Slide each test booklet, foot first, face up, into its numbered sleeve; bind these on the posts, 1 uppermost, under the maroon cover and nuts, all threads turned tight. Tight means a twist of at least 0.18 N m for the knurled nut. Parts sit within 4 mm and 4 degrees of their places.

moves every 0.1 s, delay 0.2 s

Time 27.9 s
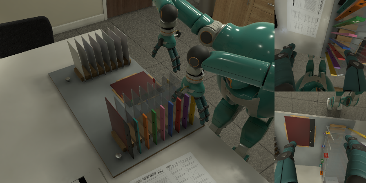C542 R530672495499600500567500426126t500425646i512574647m488574647e528622570 L548672419501600500433500574126t500575645i512426647m488426647e613614384

hold
R500496500e501496501 L500496500
R500488500499500501500e506483502 L500487501499500501500e500500498
R501480501e513466504 L501477501e500497498
R502474501e517456504 L501472500e501490502
R501471501500500500500e519453502 L501470501499500501500e502485505
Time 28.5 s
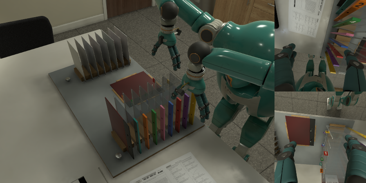C542 R530668495498600499567500426126t500425646i512574647m488574647e529619570 L548668419500600499433500574126t500575645i512426647m488426647e613613384

R500475501e519455501 L501476501e503485507
R500481501e519457500 L500481500e503486508
R500485500e518459497 L499486500e503489509
R499490499e516460493 L499492499501500499500e503493510
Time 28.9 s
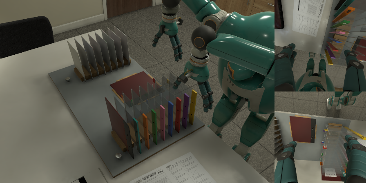C542 R531656496498600499567500426126t500425646i512574647m488574647e537599571 L548655419499600498433501574126t500575645i512426647m488426647e614607385

R498498498501500499500e511469491 L499502498502500498500e501500508
R499503499 L499506499
hold
hold
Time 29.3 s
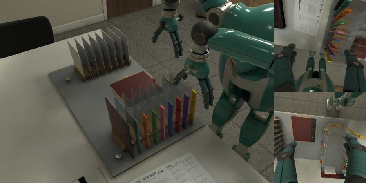C542 R530653495499600500567501426126t500425646i512574647m488574647e544582568 L548653419501600500433500574126t500575645i512426647m488426647e616603390

hold
hold
R500500500 B500498500
B501495500
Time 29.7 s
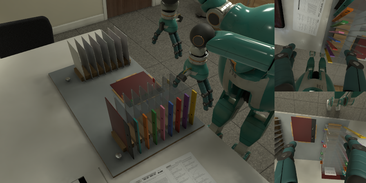C542 R530654495499600500567500426126t500425646i512574647m488574647e544582568 L548654419501600500433500574126t500575645i512426647m488426647e615605389

B502490499
B503485499
B504481499
B505478499
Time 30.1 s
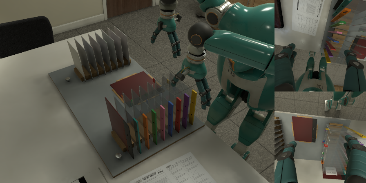C542 R528654497499600500567501426126t500425646i512574647m488574647e542582569 L546654420501600500433500574126t500575645i512426647m488426647e613605391

L499500500 B506474498
B506471498
B507469498
B507467498
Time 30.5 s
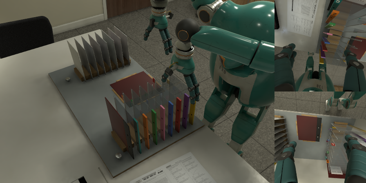C542 R519654504499600500566501425126t500425646i512574647m488574647e534582575 L536654427501600500433500574126t500575645i512426647m488426647e605605397

B507465498
B508464498
B508463498
B508463498
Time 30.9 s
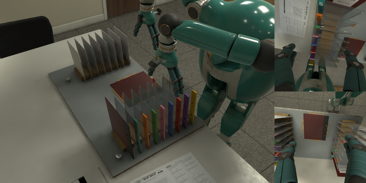C542 R507654514499600500566501425126t500425646i512574647m488574647e523582585 L523654437501600500434500575126t500575645i512426647m488426647e592605406

B507464498
B507465498
B507466498
B507469498
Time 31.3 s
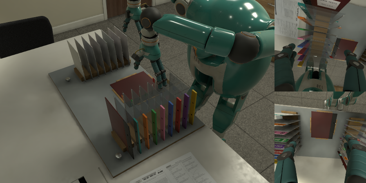C542 R493654524499600500566500424126t500425646i512574647m488574647e510582595 L510654448501600500434500575126t500575645i512426647m488426647e578605416

B506472498
B505475499
B505478499
B504482499
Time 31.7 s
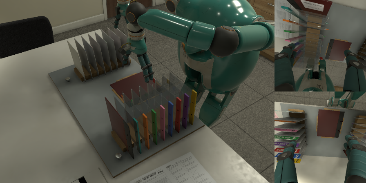C542 R482654533499600500565500424126t500425646i512574647m488574647e499582605 L498654457501600500435500576126t500575645i512426647m488426647e566605425

B503486499
B502490499
B501494500
hold
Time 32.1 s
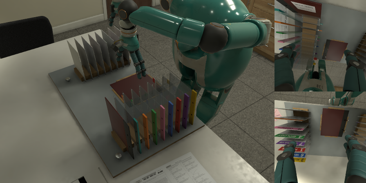C542 R476654538499600500565500424126t500425646i512574647m488574647e492582610 L492654462501600500435501576126t500575645i512426647m488426647e559605430

hold
hold
hold
hold
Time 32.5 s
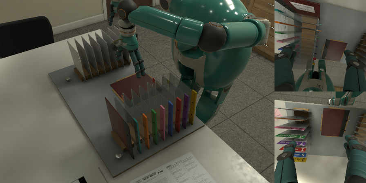C542 R476654539499600500565500424126t500425646i512574647m488574647e491582611 L491654462501600500435500576126t500575645i512426647m488426647e558605431

Rt500503500i500497500m500497500 L504499499500501502500
Rt500512500i500489500m500489500 L509498496500503504500
Ri500488500m500488500 L516496491500505507500
Rt500510499i500489499m500489499 L523495488499506509500
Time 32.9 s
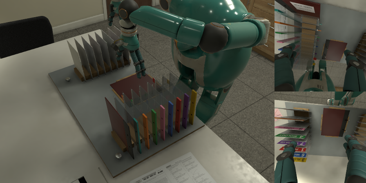C542 R475654539499600500565500424126t500427646i512571647m488571647e491582611 L492653462499600500436499577126t500575645i512426647m488426647e559604430

Rt500507499i500490499m500490499 L529494486499508512500
Rt500506500i500489500m500489500 L533493484499509514500
Rt500506500i500488500m500488500 L535494483499510514500
Rt500506500i500488500m500487500 L535494484499510514500
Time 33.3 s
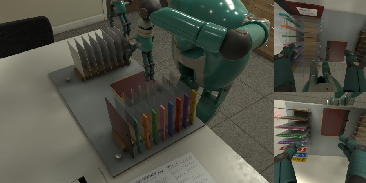C542 R476654539499600500565500424098t500441645i512556646m488556646e491582611 L503651456482598499445491583126t500575645i512426647m488426647e572604418

Rt500508500i500488500m500488500 L534493484499510514500
Rt500508500i500488500m500488500 L533493484499510514500
Rt500509500i500488500m500488500 L534493483500510514500
Rt500509500i500488500m500488500 L534493483500510514500
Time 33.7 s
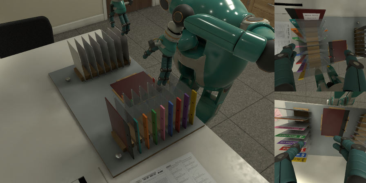C542 R476654539499600500565500424075t500449646i512541647m488541647e491582611 L517648449461592501461482590126t500575645i512426647m488426647e597606407

Rt500509500i500488500m500488500 L534494483499510514500
Rt500510500i500488500m500488500 L533494482499509514500
Rt500512500i500488500m500488500 L533494482499509515500
Rt500512500i500489500m500489500 L534494482499510515500
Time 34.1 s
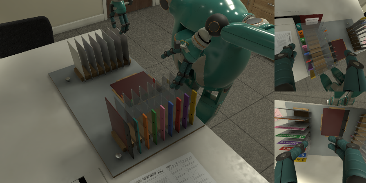C542 R476654539499600500565500424050t500460646i512527647m488527647e491582611 L532645441442581508480477595126t500575645i512426647m488426647e628609404

Rt500512500i500495500m500495500 L533494482499510514500
Rt500512500i500496500m500496500 L531494482498509513500e552483543
Rt500512500 L529494482498508513500e542492539
Rt500505498i500494498m500494498 L529494482498508513500e535503533
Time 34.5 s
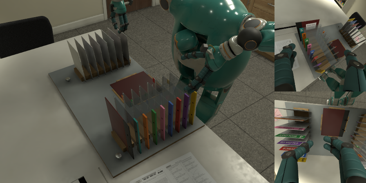C542 R476654539499600500565500424025t500474646i512517647m488516647e491582611 L547643434428567516500476597126t500575645i512426647m488426647e660604419

Rt500503500i500499500m500499500 L531496481498509513500
Rt500506498i500495499m500495499 L532494482498510514500
Rt500514495i500491497m500491497 L533495483499510514500e521520519
Rt500501500i500499500m500499500 L533495483499510515500
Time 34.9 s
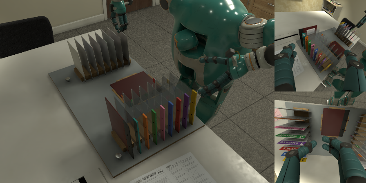C542 R476653539499600500565500424013t500482645i512513646m488513646e491582611 L560640427418552525517480596126t500575645i512426647m488426647e677604434

Rt500496502i500505501m500505501 L530496484498509514500
Rt500494503m500507502 L526497486498508511500
Ri500504501 L520497489499507508500
L512498493499505506500
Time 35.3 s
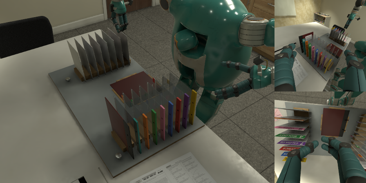C542 R476654539499600500565500424008t500486644i512512646m488511646e491582611 L573637420413533536534487593126t500575645i512426647m488426647e684612442

L506500497
L503500499
L501500499500500500500
hold
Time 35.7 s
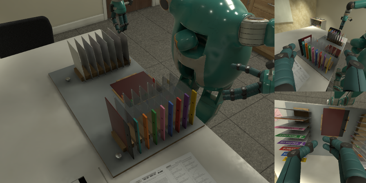C542 R476654539499600500565500424012t500485645i512514646m488514646e491582611 L578636417413527541540491591126t500575645i512426647m488426647e685614442

hold
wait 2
R499500501500501500500
R498499503501503500500
R497499505501505500500e503498502
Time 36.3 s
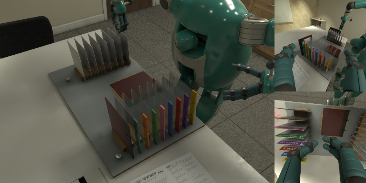C542 R476654539499600500565500424012t500485645i512514646m488514646e491582611 L579636417413527541540491591126t500575645i512426647m488426647e685614442

R495498507501507500500e505497503
R494497510501509500500e507496504
R493497512501512500500e508496505
R493496514502514500500e508496505
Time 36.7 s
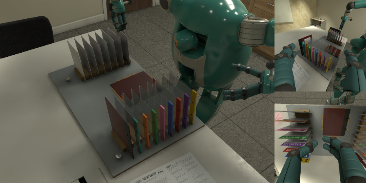C542 R474653541499600501559501419012t500485645i512514646m488514646e492581612 L579636417413527541540491591126t500575645i512426647m488426647e685614442

R492496516502515499500e509496506
R491495517501516499500e511496508
R492495519501518499500e512497509
R492495521501520499500e512498510
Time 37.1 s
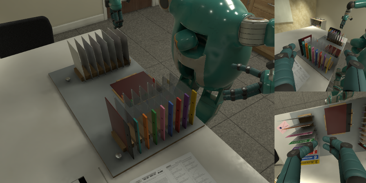C542 R471651547500600503542503409012t500485645i512514646m488514646e496580615 L579636417413527541540491591126t500575645i512426647m488426647e685614442

R493494522500521499500e513499512
R493494523499522498500e514499513
R494496524499522497500e514501513
R496496525499523496500e514503514
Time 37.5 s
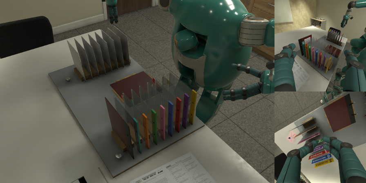C542 R467649556503600502513502401012t500485645i512514646m488514646e502579620 L579636417413527541540491591126t500575645i512426647m488426647e685615442

R498497525498523496500e515505515
R499497524497522496500e515506516
R500500522497522494500e513508515
R501501521496522494500e512509515
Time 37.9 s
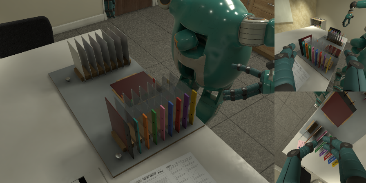C542 R466647567509600497478499402012t500485645i512514646m488514646e508580626 L578636417413527541540491591126t500575645i512426647m488426647e685614442

R502503520496520493500e512511515
R503503518496519493500e511512515
R504505515495518492500e509513513
R505504513495516493500e509512513
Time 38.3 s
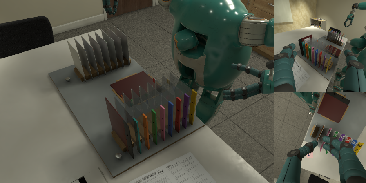C542 R466647577515598486447496415012t500485645i512514646m488514646e514584633 L579636417413527541540491591126t500575645i512426647m488426647e685614442

R505506512496514493500e507513511
R504506510496512493500e506512509
R504506507496511493500e505511507
R504504505497509494500e504510507
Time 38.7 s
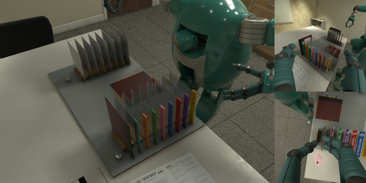C542 R468650583521594474427498431012t500485645i512514646m488514646e518590639 L579636417413527541540491591126t500575645i512426647m488426647e685614442

R503504504497507495500e503509506
R503504503498505496500e502507504
R502503502499504497500e501505503
R501502501
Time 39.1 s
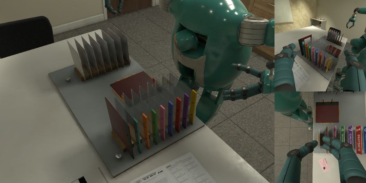C542 R470652585526590466418501442012t500485645i512514646m488514646e520595642 L579636417413527541540491591126t500575645i512426647m488426647e685614442

hold
hold
hold
R500504500
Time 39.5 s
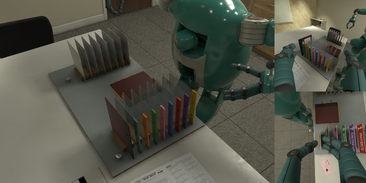C542 R471653586527589464416503446012t500485645i512514646m488514646e520596642 L579636417413527541540491591126t500575645i512426647m488426647e685614442

R500510500
R500518500
R500525500499500500500
R501528500
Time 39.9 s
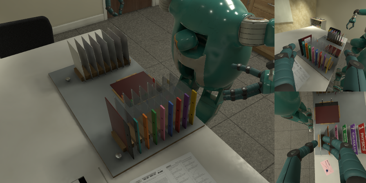C542 R471656586527589464416503445012t500485645i512514646m488514646e520596642 L579636417413527541540491591126t500575645i512426647m488426647e685614442

R501527500
R500520500
R500512500
R500506500
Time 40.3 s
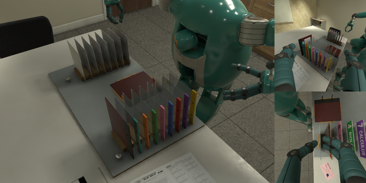C542 R471668586527589463416503445012t500485645i512514646m488514646e518596642 L579636417413527541540491591126t500575645i512426647m488426647e685614442

R500502500
hold
R500500500
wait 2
R500504501
R499508502
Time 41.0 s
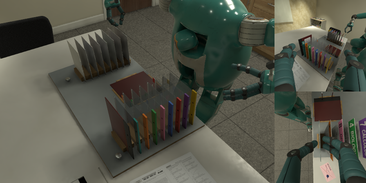C542 R471670586527589463416503445012t500485645i512514646m488514646e518597642 L579636417413527541540491591126t500575645i512426647m488426647e685614442

R499513503
R499517504
R500519503
R501518502t500504500i500496500m500496500
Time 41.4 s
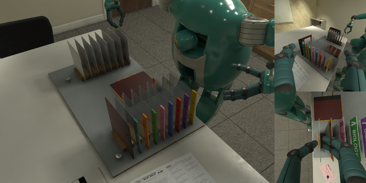C542 R471673586527589463416503445012t500485645i512514646m488514646e517597642 L579636417413527541540491591126t500575645i512426647m488426647e685614442

R501514501m500495500
R501509500t500504500i500495500m500495500
R500504500t500504500i500495500m500495500
Rt500504500i500495500m500495500
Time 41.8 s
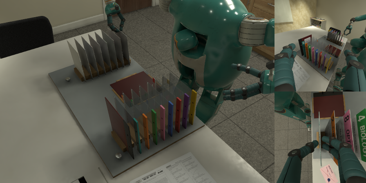C542 R471681587527589463416503445007t500487645i512512646m488512647e514597641 L579636417413527541540491591126t500575645i512426647m488426647e685614442

Rt500504500i500495500m500495500
Rt500504498i500496498m500496498
R500499500t500515492i500489494m500489494
R500496500t500525485i500482490m500482490
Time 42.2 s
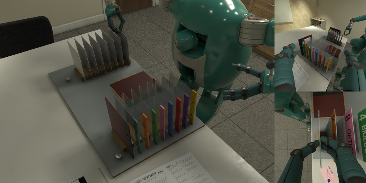C542 R471682587527589463416503445000t500490646i512508647m488507647e514597641 L579636417413527541540491591126t500575645i512426647m488426647e685614442

R500492499t500526483i500480489m500480489
R500486498t500526484i500479489m500480489
R500480496
R504477490500500499500e506501502
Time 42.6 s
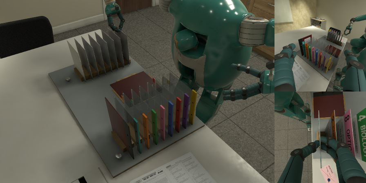C542 R471680587527589463416503445000t500493644i512506646m488506646e515597641 L578636417413527541540491591126t500575645i512426647m488426647e685614442

R510477482
R516479473
R521482465
R524485461 L500500500
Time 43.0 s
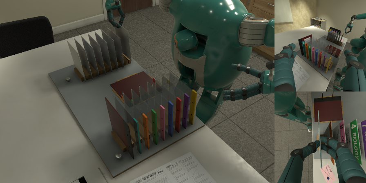C542 R473671583527589463416503445000t500493644i512506646m488506646e517597642 L578636417413527541540491591126t500575645i512426647m488426647e685615442

R525486459
R523485458
R519484458
R511482458500500500500
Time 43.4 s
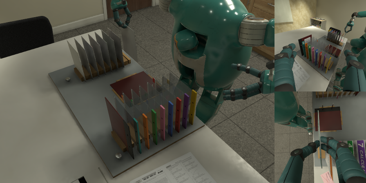C542 R483664566527589464416503445000t500493644i512506646m488506646e516596641 L579636417413527541540491591126t500575645i512426647m488426647e685615442

R503481458
R496479457
R491478456499501501500
R490478456
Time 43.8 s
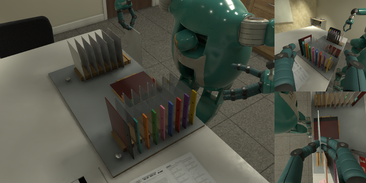C542 R488656547527589464416503445000t500493644i512506646m488506646e503598636 L579636417413527541540491591126t500575645i512426647m488426647e685615442

R489477456500501501500
R489477455e457513457
R490477455500500501500
R490477456
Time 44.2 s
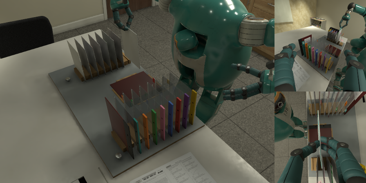C542 R484646528526590463416502446000t500493644i512506646m488506646e481605622 L578636417413527541540491591126t500575645i512426647m488426647e685615442

R490478456500501501500
R489477456
R489477456
R491478455500500502500
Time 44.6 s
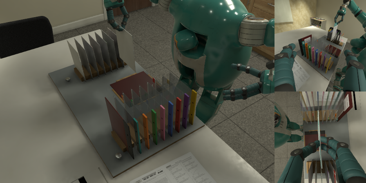C542 R480635508525590464416502447000t500493644i512506646m488506646e467607599 L578636417413527541540491591126t500575645i512426647m488426647e685615442

R492480455
R495484455499501501500
R500488454499501501500
R505493452500501502500e507490454
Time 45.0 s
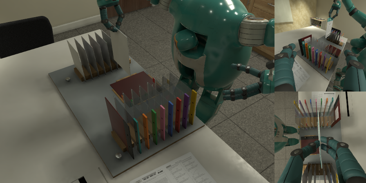C542 R475626488523590464415501447000t500493644i512506646m488506646e462605576 L578636417413527541540491591126t500575645i512426647m488426647e685615442

R508497451e510491455
R510499451e512494455
R511501451499501501500
R511501451499501502500
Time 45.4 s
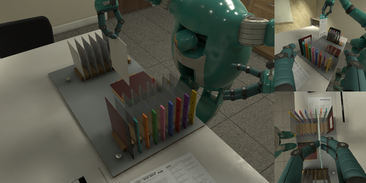C542 R477622467522591464415500448000t500493644i512506646m488506646e465602555 L578636417413527541540491591126t500575645i512426647m488426647e685615442

R511500452
R510500456
R508500463500501501500
R505500475
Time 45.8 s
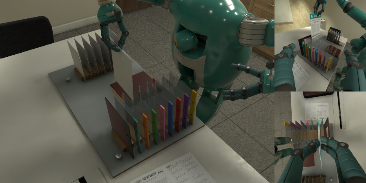C542 R482622445520591464415499448000t500493644i512506646m488506646e474600534 L578636417413527541540491591126t500575645i512426647m488426647e685615442

R503500485499500501500
R501500493
R500499497
hold
